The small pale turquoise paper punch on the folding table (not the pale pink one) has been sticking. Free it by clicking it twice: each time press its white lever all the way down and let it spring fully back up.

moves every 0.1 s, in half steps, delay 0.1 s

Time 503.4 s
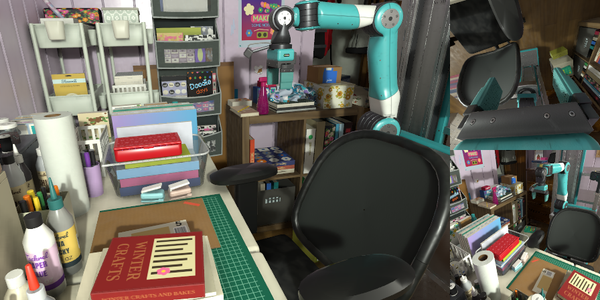C520 R545539497500600500477500597094e623491503

hold
R500496500
R500486500e500486500
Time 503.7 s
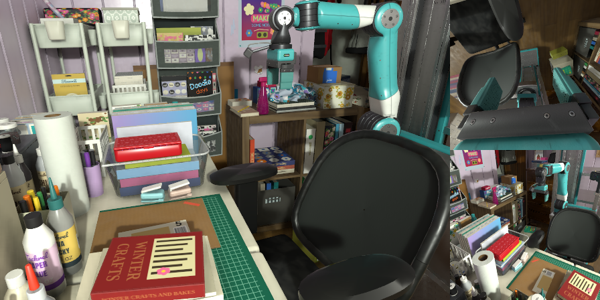C520 R545539497500600500477500597094e623491503

R500470500e500468500
R500456500e500456500
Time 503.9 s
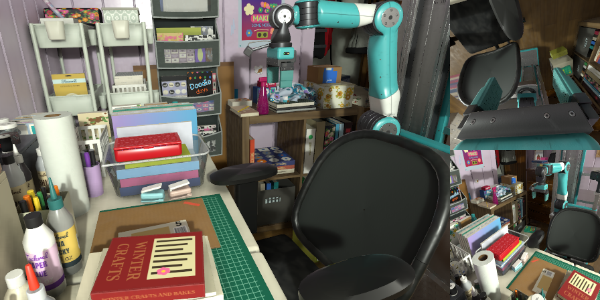C520 R545535497500600500477500597094e622487503

R500448500e500456500
R500448500e500456500
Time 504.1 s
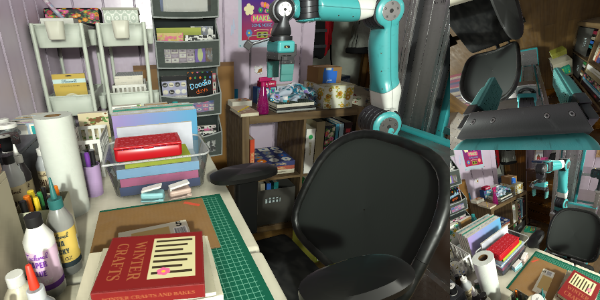C520 R545530497500600500477500597094e622483503

R500450500e500456500
R500456500e500456500
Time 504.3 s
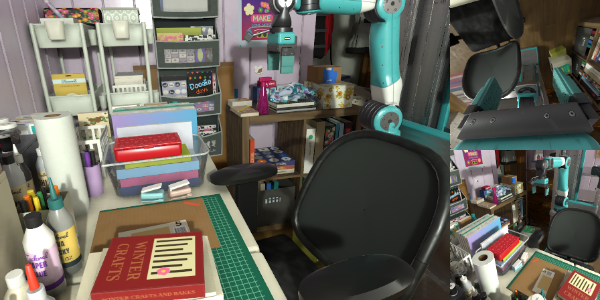C520 R545525497500600500477500597094e622478503

R500456500e500456500
R500458500e500456500
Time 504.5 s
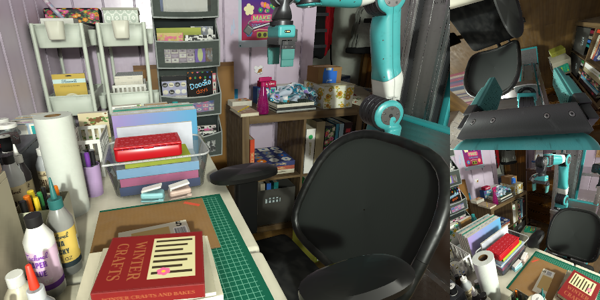C520 R545520497500600500477500597094e622473503

R500458500e500458500
R500458500e500458500
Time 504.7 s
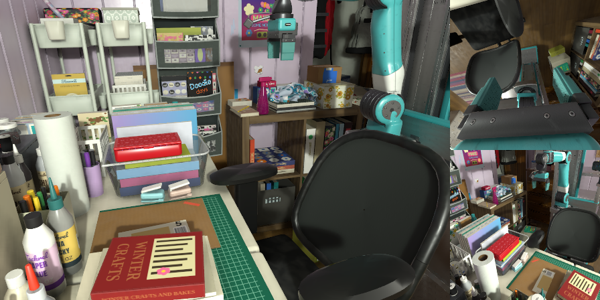C520 R545516497500600500477500597094e622469503

R500458500e500458500
R500464500e500458500
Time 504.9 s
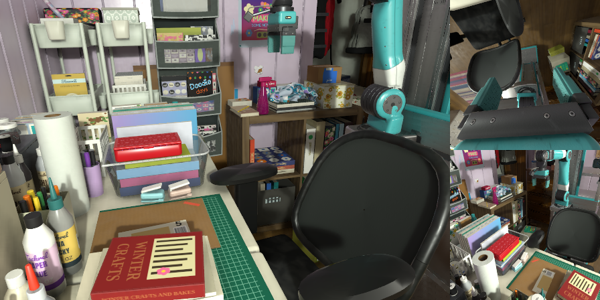C520 R545511497500600500477500597094e622465503

R500472500e502458499
hold
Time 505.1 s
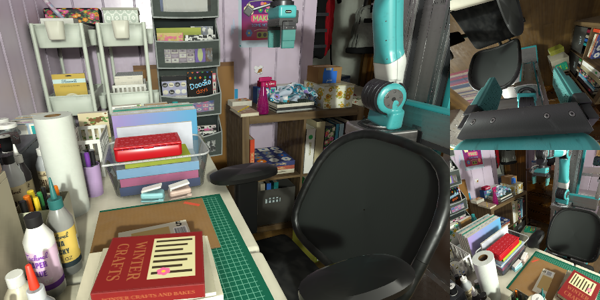C520 R545508497500600500477500597094e622460503

hold
hold
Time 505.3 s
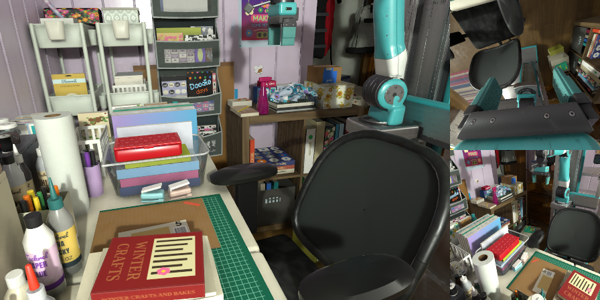C520 R544508497500600500477500597094e622459503

hold
hold
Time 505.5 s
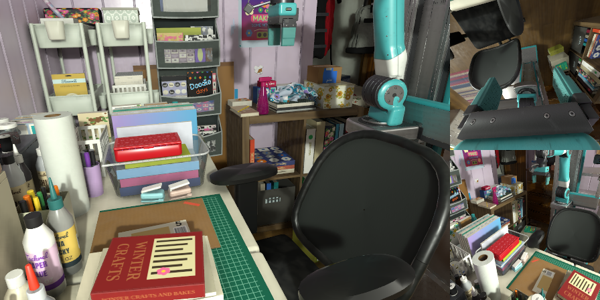C520 R544508497500600500477500597094e622459503

R492508492499500504500
R479518483498498509500
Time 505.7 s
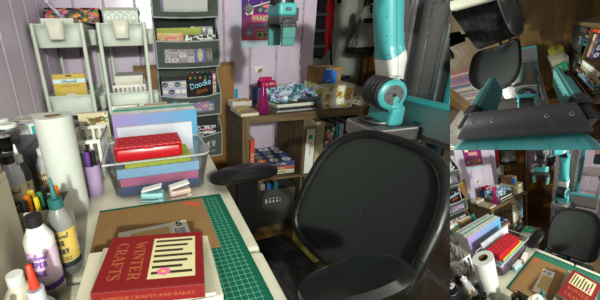C520 R544508496499600500477500597094e622459503

R464532473499498513500
R453542465498498515500
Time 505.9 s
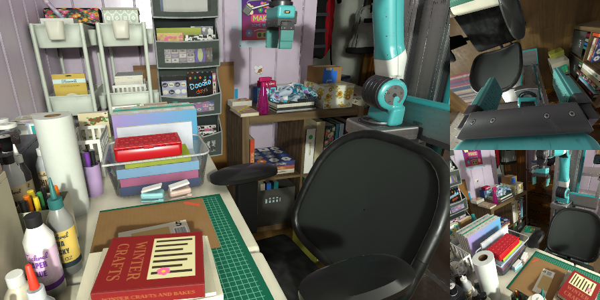C520 R541511494495600499476499597094e621460503

R439558452498498517500
R431564446496498518500
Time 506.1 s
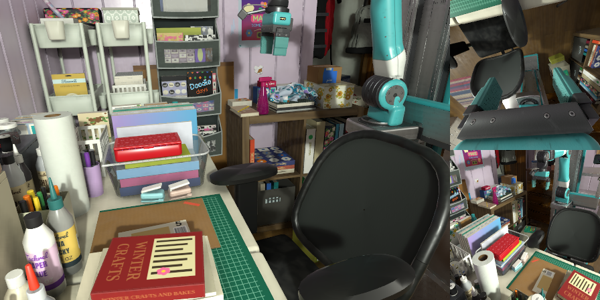C520 R535517489489599499475499597094e617460502

R428568441496498518500
R428566443497498519500
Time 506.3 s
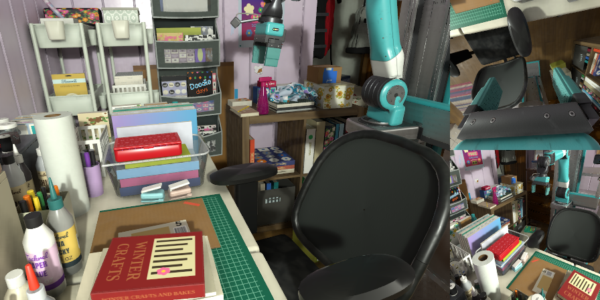C520 R527524483483599497475498597094e611462500

R428566441497498519500
R425568439497498519500
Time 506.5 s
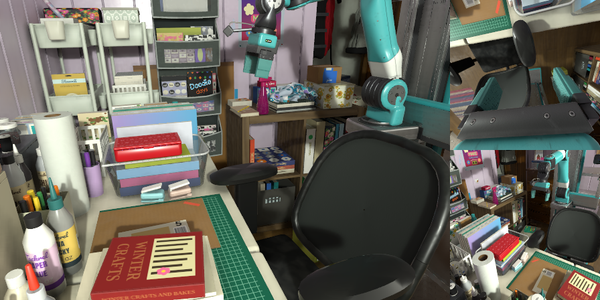C520 R520531477477597496474498597094e605464497

R425568439497498519500
R427566439497498519500
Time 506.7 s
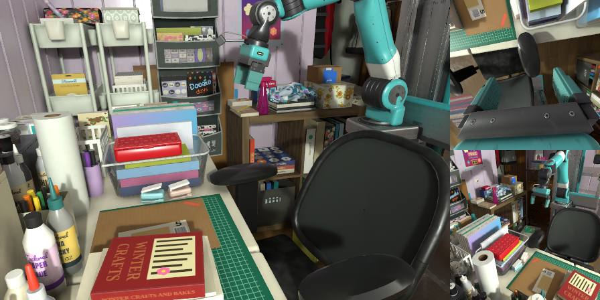C520 R512539470470595495474497596094e598467493

R430564440498498517500
R427564439498498517500
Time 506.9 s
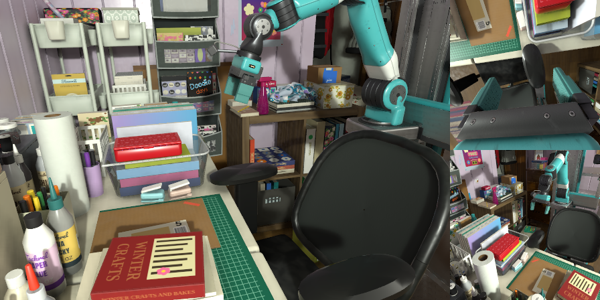C520 R505545464465593494473496596094e592471490

R427566439497498519500
R427566439497496519500
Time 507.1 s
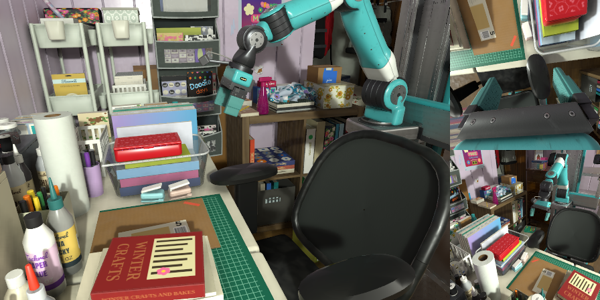C520 R497552457459591493473495596094e585476485

R428566441497496519500
R428566441497498519500
